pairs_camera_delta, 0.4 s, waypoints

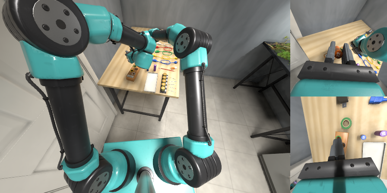R -46 -380 848, -18 2 98, 97 19 17, 0. L -100 -289 652, -50 -52 69, 82 -55 17, 21. Camera 1488, 0 -55 -84

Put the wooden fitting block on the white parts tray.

R: position x=-12 y=+9 z=+18 rotation rx=-9.2 ry=+5.0 rz=+0.1 grip=+36 | L: position x=-29 y=-8 z=-8 rotation rx=+0.5 ry=+0.1 rz=-0.7 grip=-21
